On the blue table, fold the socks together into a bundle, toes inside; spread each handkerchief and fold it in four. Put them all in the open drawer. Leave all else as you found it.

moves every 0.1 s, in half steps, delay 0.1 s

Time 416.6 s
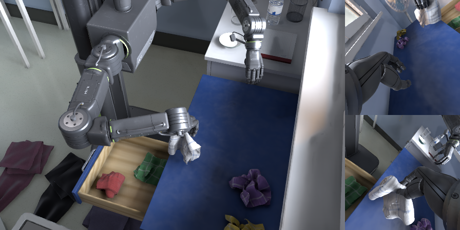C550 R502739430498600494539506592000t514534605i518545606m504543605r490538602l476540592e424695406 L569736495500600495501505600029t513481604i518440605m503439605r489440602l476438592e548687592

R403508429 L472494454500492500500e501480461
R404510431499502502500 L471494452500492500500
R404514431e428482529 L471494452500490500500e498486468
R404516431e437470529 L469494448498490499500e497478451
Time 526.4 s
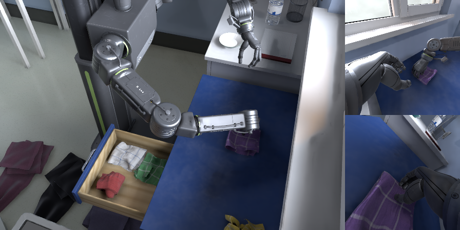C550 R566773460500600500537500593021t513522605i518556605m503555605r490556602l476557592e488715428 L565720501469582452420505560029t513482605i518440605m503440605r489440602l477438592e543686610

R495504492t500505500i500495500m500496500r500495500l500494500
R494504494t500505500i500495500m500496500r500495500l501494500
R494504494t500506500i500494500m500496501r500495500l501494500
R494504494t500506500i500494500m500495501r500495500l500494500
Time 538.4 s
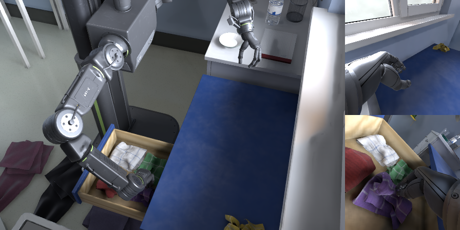C550 R463793412501600503533497594000t512532606i521540605m504543606r490536601l476540592e413695409 L565720500469582452420505560029t513482605i518440605m503440605r489440602l477438592e543685610

hold
R501488503
R501476503
R502460504
R501448506
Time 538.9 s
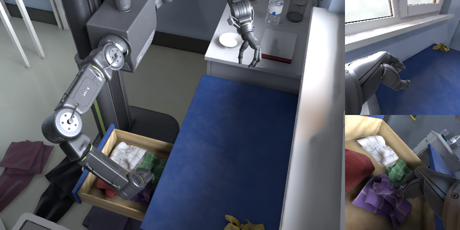C550 R463791412501600503533497594000t512532606i521540605m504543606r490536601l476540592e413695409 L565720500469582452420505560029t513482605i518440605m503440605r489440602l477438592e543685610

R501442503
R500438500
R498438492501500498500
R495440485
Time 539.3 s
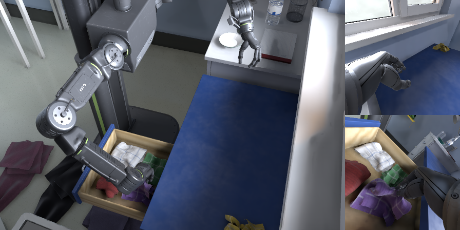C550 R463782412501600503533497594000t512532606i521540605m504543606r490536601l476540592e410689411 L565720500469582452420505560029t513482605i518440605m503440605r489440602l477438592e543685610

R493444477503500499500
R490448470503500499500
R490452463503500499500
R487458459503500499500
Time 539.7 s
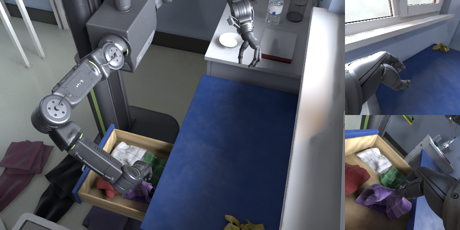C550 R462773408502600504533495594000t512532606i521540605m504543606r490536601l476540592e407685412 L565720500469582452420505560029t513482605i518440605m503440605r489440602l477438592e543685609

R484466453503500499500
R483472452503500499500
R487480457
R489486468
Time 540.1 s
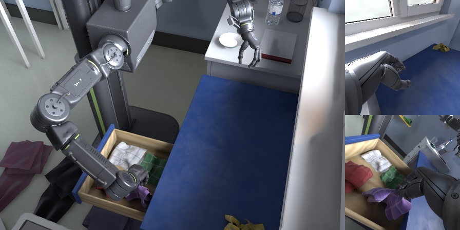C550 R460767400502600506533494594000t512532606i521540605m504543606r490536601l476540592e406684413 L565720500469582452420505560029t513482605i518440605m503440605r489440602l477438592e543685609

R493492481
R495496492500500500500
hold
hold
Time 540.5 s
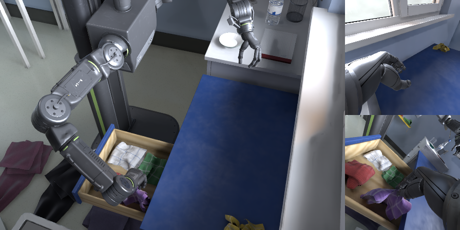C550 R459766397502600506533493594000t512532606i521540605m504543606r490536601l476540592e407685412 L565720500469582452420505560029t513482605i518440605m503440605r489440602l477438592e543685610

hold
hold
hold
R499498502
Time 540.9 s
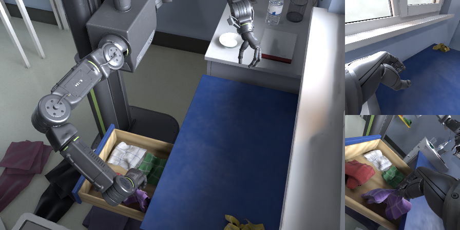C550 R459766397502600506533493594000t512532606i521540605m504543606r490536601l476540592e407685412 L565720500469582452420505560029t513482605i518440605m503440605r489440602l477438592e543685610

hold
hold
hold
hold
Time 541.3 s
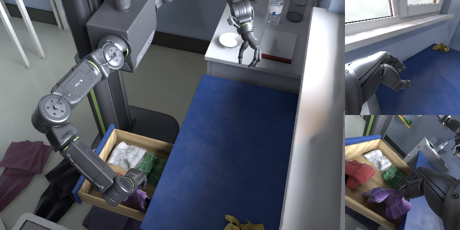C550 R459766397502600506533493594000t512532606i521540605m504543606r490536601l476540592e407685412 L565720500469582452420505560029t513482605i518440605m503440605r489440602l477438592e543685610

hold
hold
hold
hold
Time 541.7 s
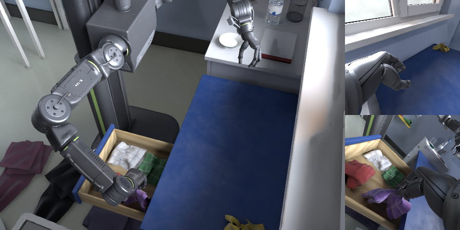C550 R459766397502600506533493594000t512532606i521540605m504543606r490536601l476540592e407685412 L565720500469582452420505560029t513482605i518440605m503440605r489440602l477438592e543685610

hold
hold
hold
hold
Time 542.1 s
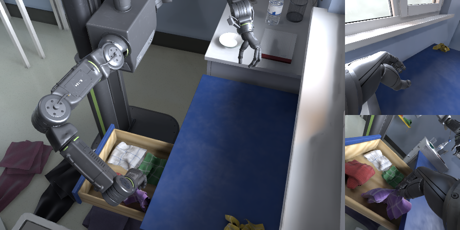C550 R459766397502600506533493594000t512532606i521540605m504543606r490536601l476540592e407685412 L565720500469582452420505560029t513482605i518440605m503440605r489440602l477438592e543685610

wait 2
R495498492501500498500
R492500483
R487502471503500499500
R484508464503500499500
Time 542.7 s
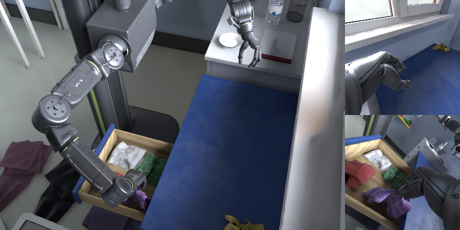C550 R458766396503600507533493594000t512532606i521540605m504543606r490536601l476540592e407685412 L565720500469582452420505560029t513482605i518440605m503440605r489440602l477438592e543685610

R486520470
R491534485
R498540503
R505542519
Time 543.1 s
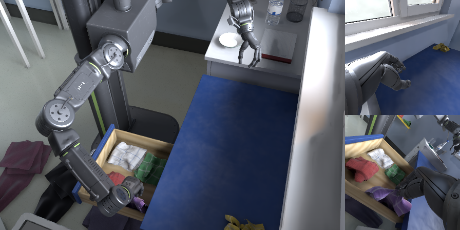C550 R456769391503600509533491594000t512532606i521540605m504543606r490536601l476540592e409689411 L565720500469582452420505560029t513482605i518440605m503440605r489440602l477438592e543685610

R509540531
R511538535497500501500
R510538537
R510536537496500500500
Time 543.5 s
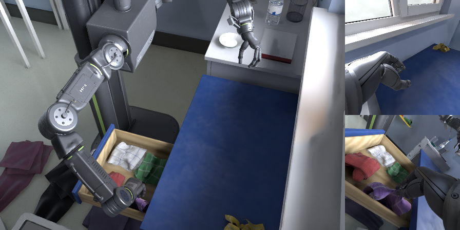C550 R458776394503600508533491594000t512532606i521540605m504543606r490536601l476540592e411691410 L565720500469582452420505560029t513482605i518440605m503440605r489440602l477438592e543685610

R510536537
R512536538497500501500
R512536538497500501500
R511536540
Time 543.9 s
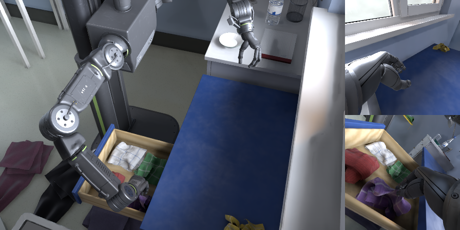C550 R459783400502600506533493594000t512532606i521540605m504543606r490536601l476540592e411692410 L565720500469582452420505560029t513482605i518440605m503440605r489440602l477438592e543685610

R511534540497500501500
R513534541497500501500
R513532541
R513530541497500501500
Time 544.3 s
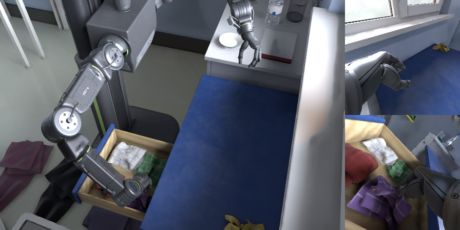C550 R462789406502600505533495594000t512532606i521540605m504543606r490536601l476540592e413694409 L565720500469582452420505560029t513482605i518440605m503440605r489440602l477438592e543685610

R511524535497500501500
R508518529
hold
R501504510
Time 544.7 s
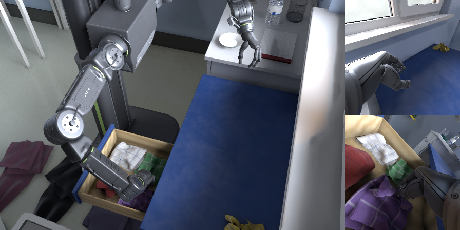C550 R464793412501600504533496594000t512532606i521540605m504543606r490536601l476540592e414696409 L565720500469582452420505560029t513482605i518440605m503440605r489440602l477438592e543685610

hold
hold
hold
R501502503
R501506506497500501500
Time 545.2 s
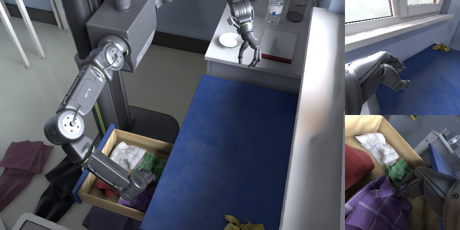C550 R464794413501600504533496594000t512532606i521540605m504543606r490536601l476540592e414697409 L565720500469582452420505560029t513482605i518440605m503440605r489440602l477438592e543685609

R500512507
R500516507494500501500
R500518504
R501520503
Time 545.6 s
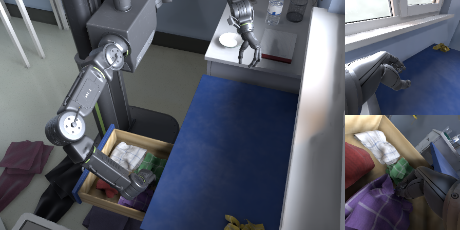C550 R464796413501600502533498594000t512532606i521540605m504543606r490536601l476540592e414697409 L565720500469582452420505560029t513482605i518440605m503440605r489440602l477438592e543685609

R499516502
R499512502
R499506502
hold
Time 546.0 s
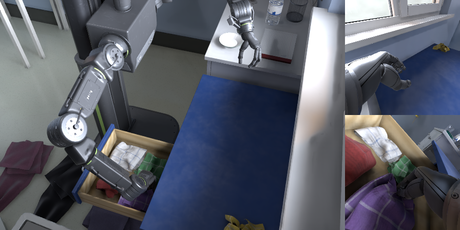C550 R464799414501600501533499594000t511532606i521540605m504543606r490536601l476540592e415699409 L565720500469582452420505560029t513482605i518440605m503440605r489440602l477438592e543685609

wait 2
R499500502t503523490i496492496m500493496r500502500l500502500
R501500503503500499500t502509496i497501499m500502498r499508501l498509501
R500500504t501493499i498515502m500512499r497522503l499517501
Rt502487499i498518500m500512498r498522502l500518500
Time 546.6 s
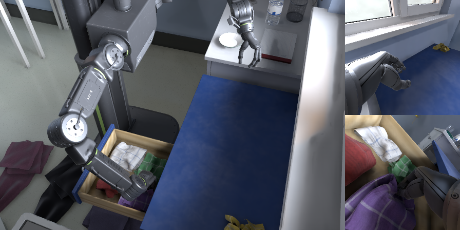C550 R464799414501600502533498594000t511532605i519542605m503546606r490540602l475545592e416700409 L565720500469582452420505560029t513482605i518440605m503440605r489440602l477438592e543685609

R500498504t502484499i498519499m500515499r500515500
R500498504t501489500i499510499m500508500r502507499
R501498506t500496500i500504500m500504501l501503499
hold
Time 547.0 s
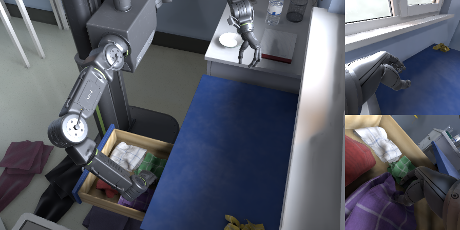C550 R464800414501600502533497594029t513518604i517561605m503560605r489559603l476560592e416700409 L565720500469582452420505560029t513482605i518440605m503440605r489440602l477438592e543685609

Ri500499500
R500498504i500499500l500501500
hold
hold
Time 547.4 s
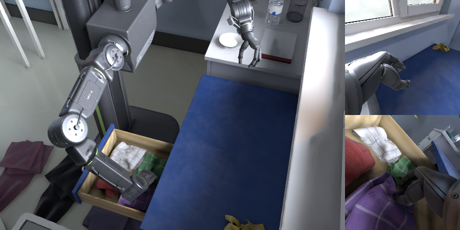C550 R465800415501600502533497594029t513518604i518560605m503560605r490560603l477561592e416700409 L565720500469582452420505560029t513482605i518440605m503440605r489440602l477438592e543685610

R501494503
R499486502
R499474502
R499464502
R499454502
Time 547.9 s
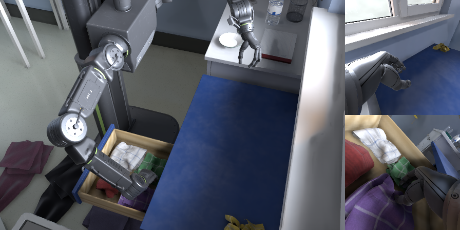C550 R465798415501600502533498594028t513518604i518560605m503560605r490560603l477562592e415699409 L565720500469582452420505560029t513482605i518440605m503440605r489440602l477438592e543685610

R499448502
R499460502
hold
hold
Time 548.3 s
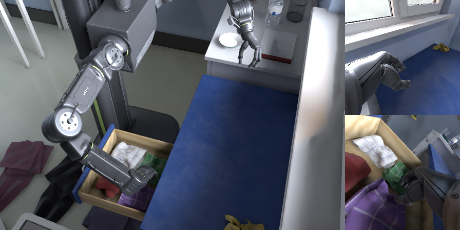C550 R464791415501600502533498594028t513518604i518560605m503560605r490560603l477562592e412694410 L565720500469582452420505560029t513482605i518440605m503440605r489440602l477438592e543685610

hold
hold
R500478504t500501500m500499500r500498500l500498500
R503456507t500506499i500497499m500498499
R506426509t500501500i500498500m500498500
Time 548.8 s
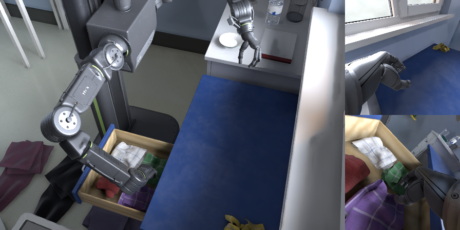C550 R465789415501600502533497594028t513519604i518560605m503560605r490560603l477561592e412693410 L565720500469582452420505560029t513482605i518440605m503440605r489440602l477438592e543685609

R510406511t500504500i500498500m500498500
R514394508497500501500t501510498i500495499m500497499e465458518
R518392504t500501500i500499500m500499500e471464517
R531398496498504499500t500497500i500501500
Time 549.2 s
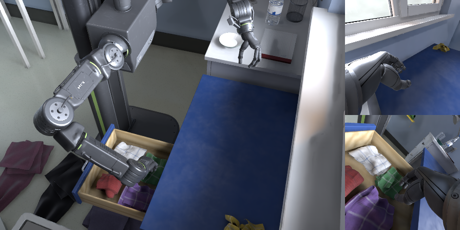C550 R466776416501600502533498594020t513524604i518557605m503557605r490558603l477560592e407686412 L565720500469582452420505560029t513482605i518440605m503440605r489440602l477438592e543685610

R546406486498506496500i500503501m500501501
R563420473496512491500t500496501
R578434466495516485500t500499501
R586450459494518482500
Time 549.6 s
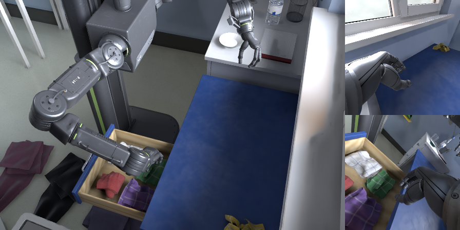C550 R473760414502600500536499593023t513521604i518558605m503557605r490558603l477560592e405683414 L565720500469582452420505560029t513482605i518440605m503440605r489440602l477438592e543685609

R590460457493520481500
R592472453491520480500
R594482450489520479500
R592492446488522478500
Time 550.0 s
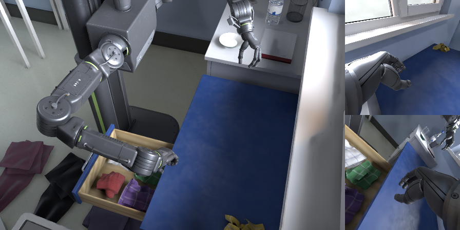C550 R488753406512599495545499589024t513521605i518558605m503558606r490558603l477560592e409687411 L565720500469582452420505560029t513482605i518440605m503440605r489440602l477438592e543685609

R591498443486522477500
R589502440483522478500
R586506436481520477500
R585508435480520479500
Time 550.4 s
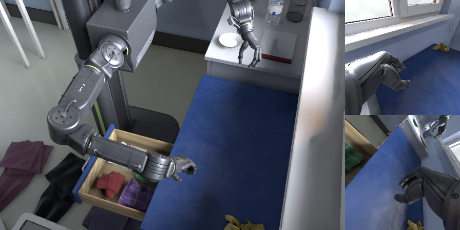C550 R503752397522597487556499583024t513521605i518558605m503558606r490558603l477560592e416694408 L565720500469582452420505560029t513482605i518440605m503440605r489440602l477438592e543685610

R585510435482518480500
R586514436483516482500
R585518438484514483500
R583532441485512486500
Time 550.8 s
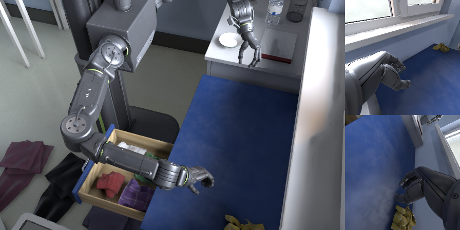C550 R518754385531592475564499577024t513521605i518558605m503558606r490558603l477560592e425701407 L565720500469582452420505560029t513482605i518440605m503440605r489440602l477438592e543685610

R577542444487510487500
R563544454489506491500
R548538468
R527524483495502497500
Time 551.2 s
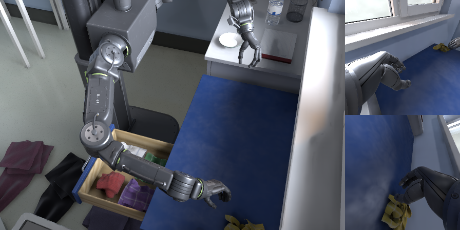C550 R531759375535588468568500573024t513521605i518558605m503558606r490558603l477560592e438710407 L566720500469582452420505560029t513482605i518440605m503440605r489440602l477438592e543685610

hold
R503502499
hold
R499500502
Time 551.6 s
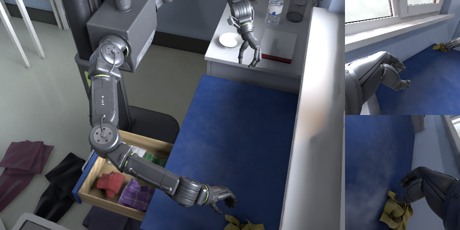C550 R534762373536587466569500573024t513521605i518558605m503558606r490558603l477560592e442713408 L565720500469582452420505560029t513482605i518440605m503440605r489440602l477438592e543685610

hold
R499500502
R500504500
R503508499
R504510498
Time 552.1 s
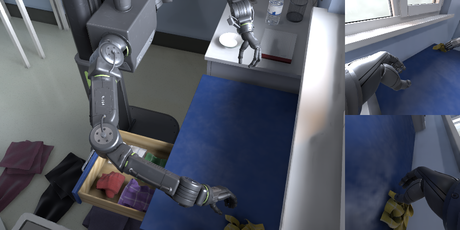C550 R535763373536587466569500573024t513521605i518558605m503558606r490558603l477560592e442713408 L565720500469582452420505560029t513482605i518440605m503440605r489440602l477438592e543685610

R504512498
R504512498
R504512498
R504510498
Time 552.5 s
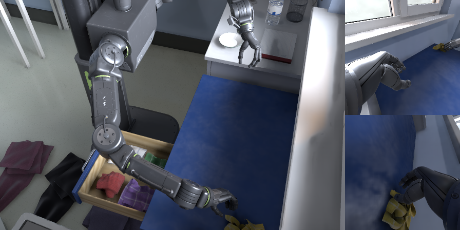C550 R535765372536587466569500573024t513521605i518558605m503558606r490558603l477560592e444714408 L565720500469582452420505560029t513482605i518440605m503440605r489440602l477438592e543685610

R504510498
R503510499498500499500
R503512499
R503512499
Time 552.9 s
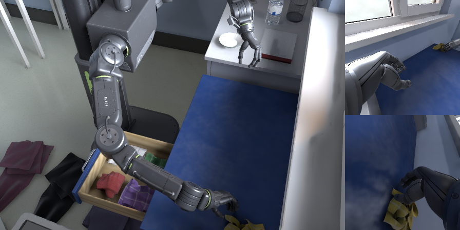C550 R536767371536587465569500573024t513521605i518558605m503558606r490558603l477560592e446716409 L565720500469582452420505560029t513482605i518440605m503440605r489440602l477438592e543685610

R504512498
R504512498
R504512498
R503512499
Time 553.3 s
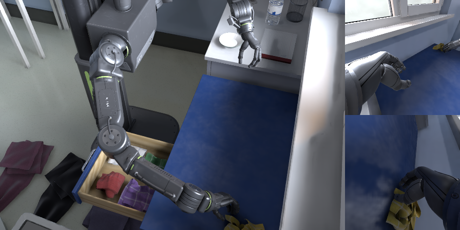C550 R537770370537586465569500573024t513521605i518558605m503558606r490558603l477560592e448717410 L565720500469582452420505560029t513482605i518440605m503440605r489440602l477438592e543685610

R501510498
R503510499
hold
hold
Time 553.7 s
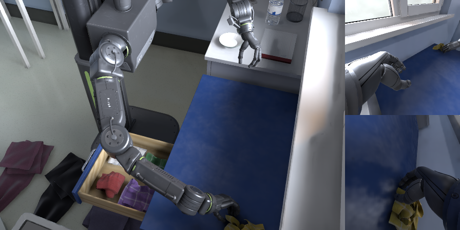C550 R538772370537586465569500573024t513521605i518558605m503558606r490558603l477560592e449718410 L565720500469582452420505560029t513482605i518440605m503440605r489440602l477438592e543685610

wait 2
Rt500505500i500496500m500495500r500495500l500496500
Rt500506500i500495500m500494500r500494500l500495500
Ri500495500m500494500r500494500l500495500
Rt500505500i500495500m500494500r500494499l500495500
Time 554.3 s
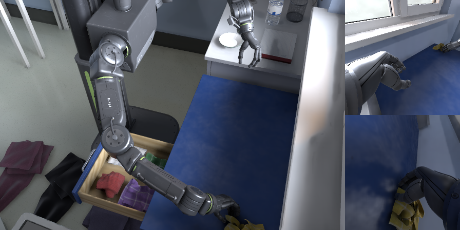C550 R538772370537586465569500573017t513524605i518555605m503554606r490554603l476557592e450719410 L565720500469582452420505560029t513482605i518440605m503440605r489440602l477438592e543685610

Rt500505500i500495500m500494500r500494500l500495500
Rt500505500i500495500m500494500r500494500l501495500
Rt500505500i500494500m500494500r500495500l501495500
Rt500505500i500494500m500494500r500494500l500495500
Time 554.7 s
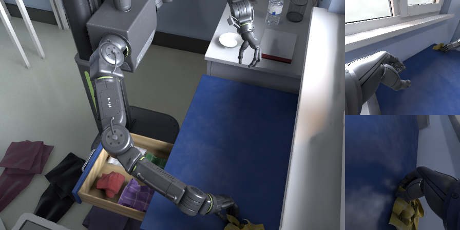C550 R538772370537586465569500573005t513530605i518549606m503547606r490547603l476551592e450719410 L565720500469582452420505560029t513482605i518440605m503440605r489440602l477438592e543685610

Rt500505500i500494500m500494500r500494500l500495500
Rt500506500i500494499m500494499r500494500l500495500
Rt500508499i500493498l500495500
Ri499496499l500495500
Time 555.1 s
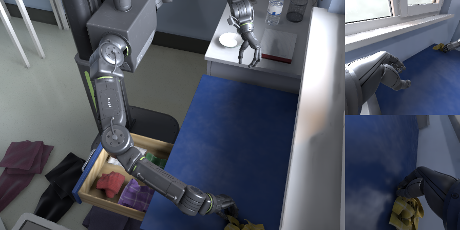C550 R538772370537586465569500573000t513532606i518545606m503542607r490541603l477545592e450718410 L565720500469582452420505560029t513482605i518440605m503440605r489440602l477438592e543685610

Rt501514495i499493497m501494497
Rt501517495i499491497m501493497
Ri499491497
Ri499491497
